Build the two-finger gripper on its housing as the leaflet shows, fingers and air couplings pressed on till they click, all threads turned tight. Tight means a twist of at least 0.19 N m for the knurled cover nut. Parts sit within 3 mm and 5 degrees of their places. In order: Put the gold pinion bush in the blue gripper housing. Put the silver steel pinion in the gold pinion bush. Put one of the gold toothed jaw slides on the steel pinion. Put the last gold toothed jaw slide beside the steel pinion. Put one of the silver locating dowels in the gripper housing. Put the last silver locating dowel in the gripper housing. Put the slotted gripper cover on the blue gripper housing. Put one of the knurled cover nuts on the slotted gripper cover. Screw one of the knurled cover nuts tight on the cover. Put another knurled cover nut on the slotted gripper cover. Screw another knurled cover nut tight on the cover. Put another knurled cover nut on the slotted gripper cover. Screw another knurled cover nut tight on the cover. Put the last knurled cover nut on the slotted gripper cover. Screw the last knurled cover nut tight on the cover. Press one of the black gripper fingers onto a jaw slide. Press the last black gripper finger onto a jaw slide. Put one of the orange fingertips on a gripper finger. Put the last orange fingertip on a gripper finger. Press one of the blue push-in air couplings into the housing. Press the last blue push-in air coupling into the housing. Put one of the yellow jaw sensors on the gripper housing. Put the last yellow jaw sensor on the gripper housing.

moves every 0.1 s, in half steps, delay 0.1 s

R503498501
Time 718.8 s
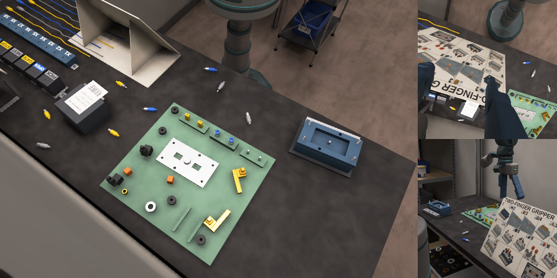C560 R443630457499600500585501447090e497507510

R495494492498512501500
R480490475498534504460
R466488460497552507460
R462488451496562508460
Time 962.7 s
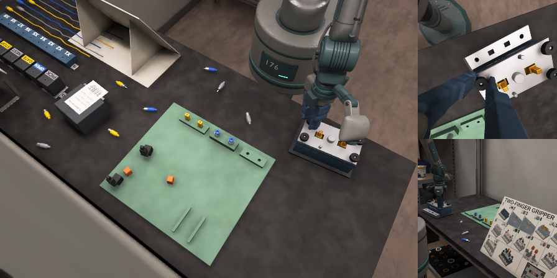C560 R574684367504599486524486404023e576541428

R490500504500600500500
R489500506500602500500
R490500508500606500500
R490500510500610500500
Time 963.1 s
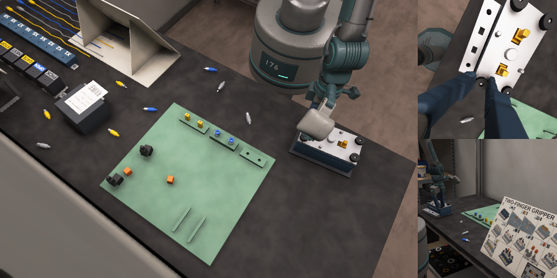C560 R572684368494599487458486410023e578541428

R493500511500596500510
R496500507500558500506
hold
hold
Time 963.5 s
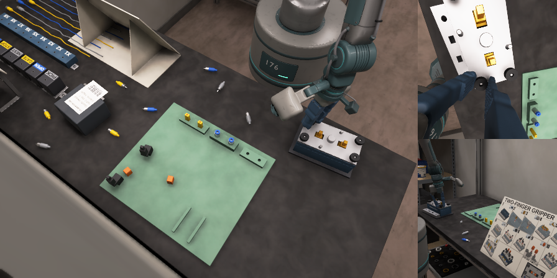C560 R570684369488599493414486451023e580541427

hold
hold
hold
hold
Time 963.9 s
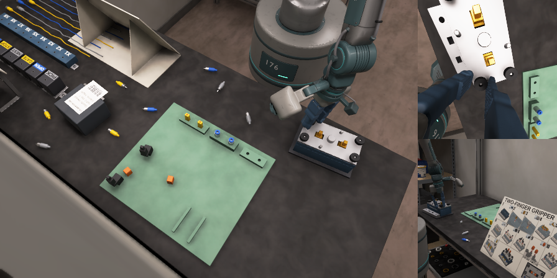C560 R570684369488599493413486452029e580541426

R502496501498486499500
R503490495498444499500
R505484491498408499500
R507486490500394500500
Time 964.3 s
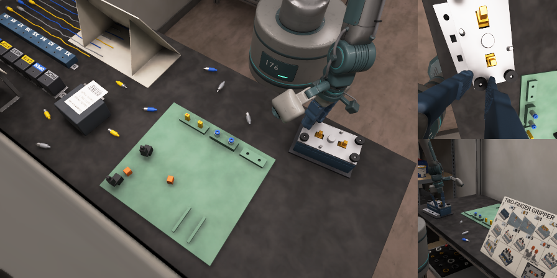C560 R571684368489599491422486439029e579541427

R510490493500396500500
R512494497497400499500
R513494501497400499500
R515496503498400500500
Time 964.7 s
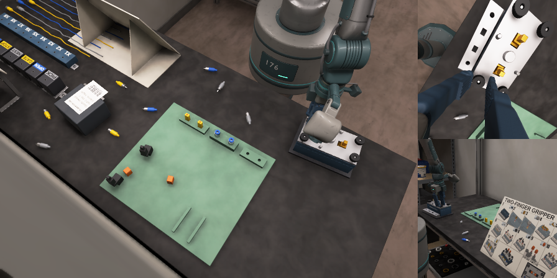C560 R573682366498599486483486402029e578540429

R516496505498398500500
R515498508500394498500
R513498512501390498500
R510498515498386499500
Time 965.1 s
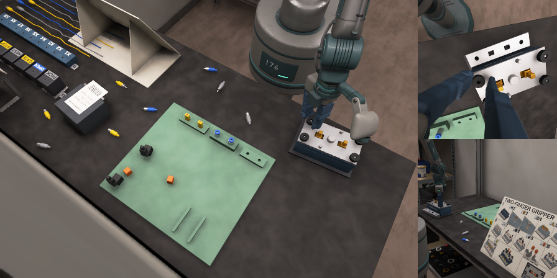C560 R576682367507599488552486416029e576540429

R510498516498386499500
R507498518500386500500
R503498519500386500500
R500498521500386500500
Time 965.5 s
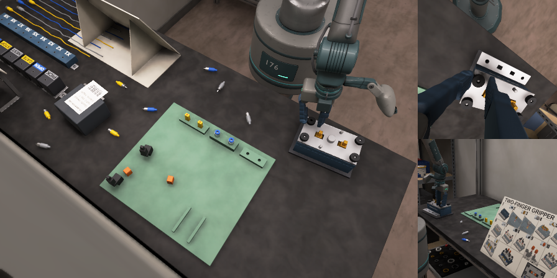C560 R578682370513599496597486479029e575541428

R495500520500386500500
R491498519500386500500
R490498517500388500500
R487500513500388500500
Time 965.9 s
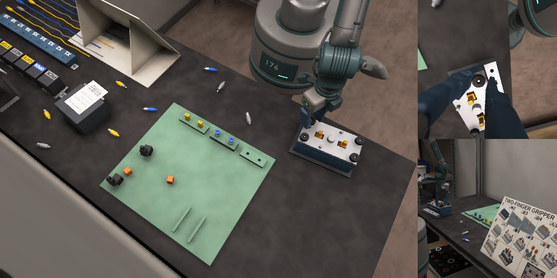C560 R577682373512599507582487556029e576542426

R485504511500388503497
R483506507500386503500
R483506501501386502500
R484506500500388502500
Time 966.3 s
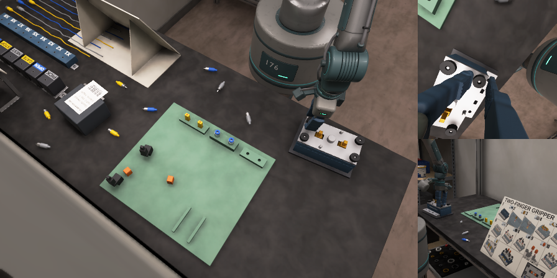C560 R574683375503599512516487598027e577543424

R486504498500388502473
R490502498498416502500
R496500500500458500500
R499500502500490500500
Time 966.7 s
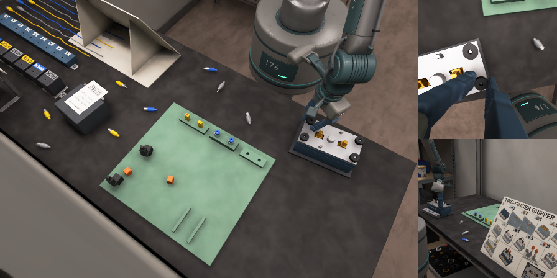C560 R571684374493599511446487583023e579543423

hold
hold
R506500506500550500500
R510500507500600500500
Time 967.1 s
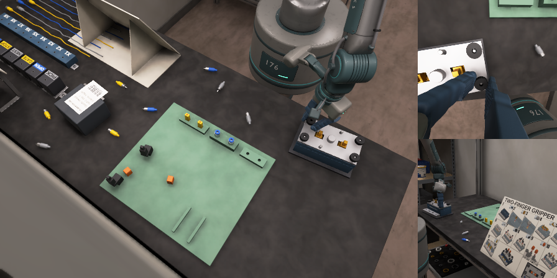C560 R571684373492599511441487580023e579544423

R514500507500626500500
R514500504502626499500
R514500501502626498500
R514500497502626498500
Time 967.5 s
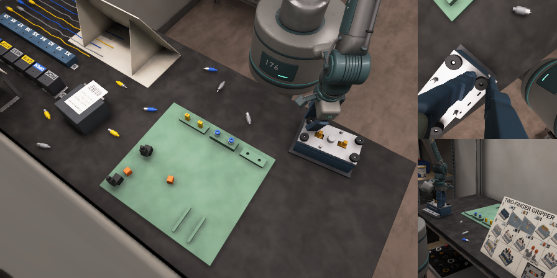C560 R574684374502599513513487598023e577544422

R513500495502626499500
R511500492502626499500
R509500490501626499500
R504500489500628496500
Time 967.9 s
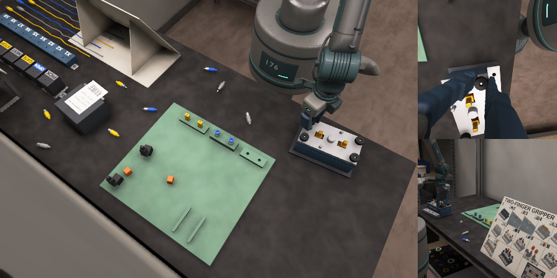C560 R576684372511599507584487553023e575543424

R502500488499628496500
R499500488500626498500
R494500489502626498500
R492500490499624498500
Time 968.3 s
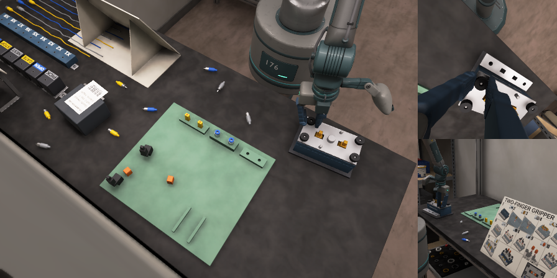C560 R576684370513599495594487469023e575542426

R490500492499618498500
R489500495499610499500
R489500498498604499500
R489500500498600499500
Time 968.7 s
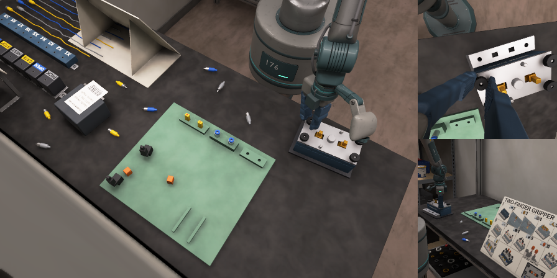C560 R575684368506599488541486410023e576541428

R489500502498598500500
R488500504498600500500
R489500506500600500500
R490500508500604500500
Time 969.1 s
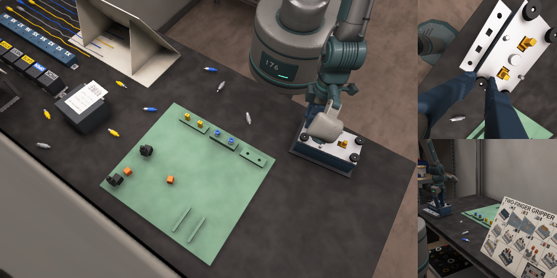C560 R572684367496599486474486405023e578541428

R490500510500608500500
R492500509500596500510
R495500506500558500506
R498500503
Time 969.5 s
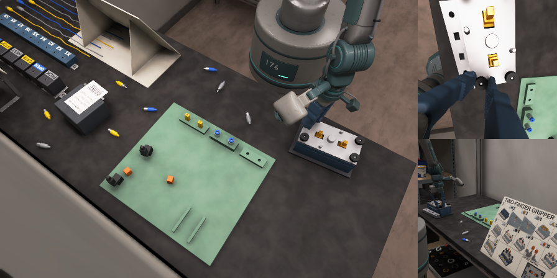C560 R570684369489599492418486445023e579541427

hold
R500496500500484500500
R501490494498446499500
R503484490497410501500
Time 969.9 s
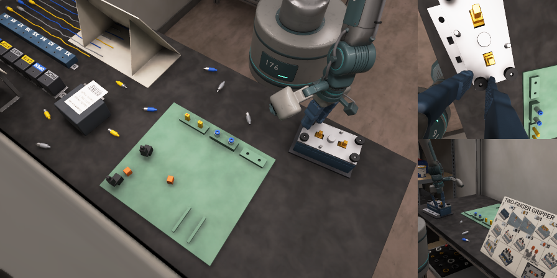C560 R570684369488599493415486450029e579541426

R508484491497396501500
R511488494499396501500
R512494497500398500500
R513496501499400498500
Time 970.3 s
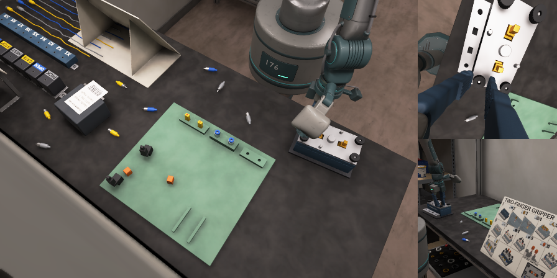C560 R572682367495599487465486408029e578540429

R515498503498400499500
R516496505498398500500
R515496508498394500500
R514498510501390498500
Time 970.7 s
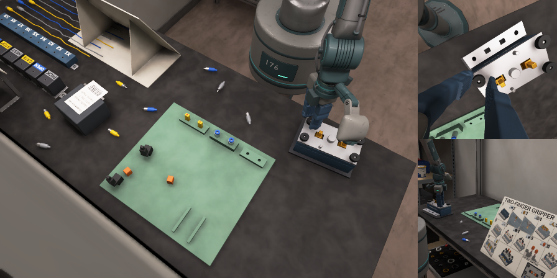C560 R575682367504599486534486407029e577540429

R510498515501388498500
R509498518500386500500
R508498519499386498500
R504498520499386498500
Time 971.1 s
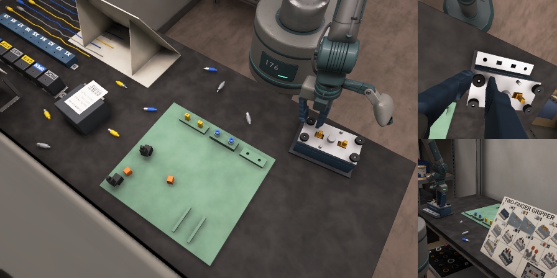C560 R577682369512599494590486459029e576541428

R499498519500388500500
R496498518500388500500
R492498519500386500500
R490498518500386500500
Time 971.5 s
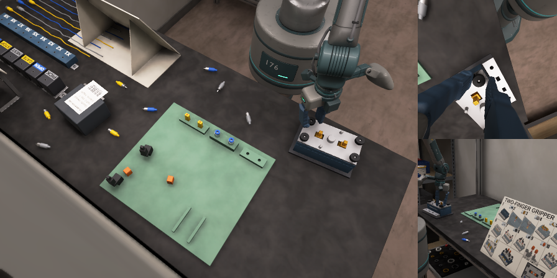C560 R577682372513599504592486536029e575542426

R487500515499386502500
R485504511500388503500
R483506508501388502497
R483506501501388502500
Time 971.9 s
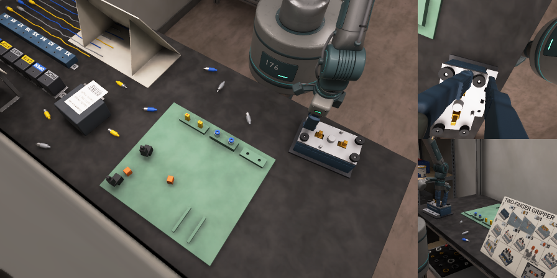C560 R575682375506599512537487592029e576543424

R483506498498388500500
R486504497498388502500
R488502498500412502473
R494498500499454502500
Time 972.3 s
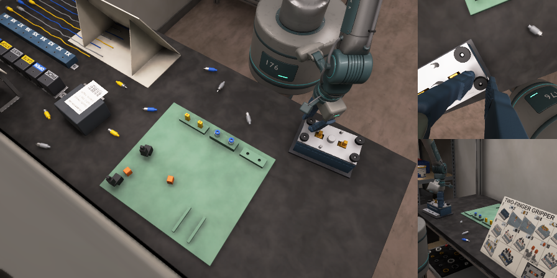C560 R572684374495599512460487591026e578544423

R499498502
hold
R499498504500502500500
hold
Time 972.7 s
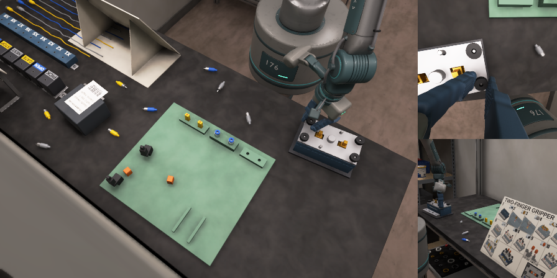C560 R571684373492599511442487580023e579544423

hold
R506498506500550500500
R509498508500598500500
R514498507501622498500
R514498503500622498500
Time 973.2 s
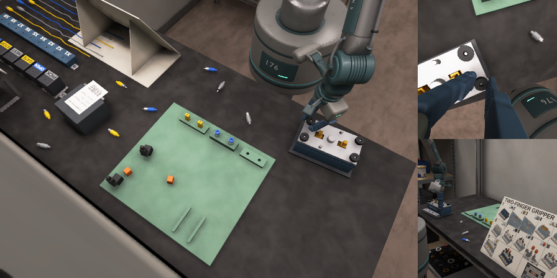C560 R572684374496599512471487595023e578544422

R514498500502624498500
R514498497502624498500
R513498494501624497500
R510498493502624499500
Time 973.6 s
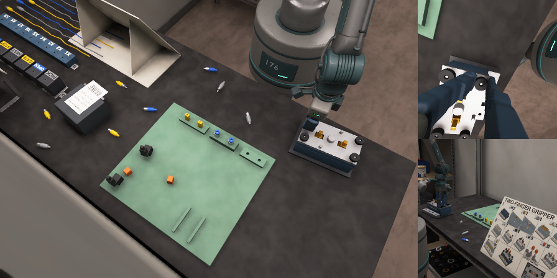C560 R575684374507599511555487583023e576544423

R508498491501624498500
R506498489501622498500
R501498488501622498500
R499498488500624498500
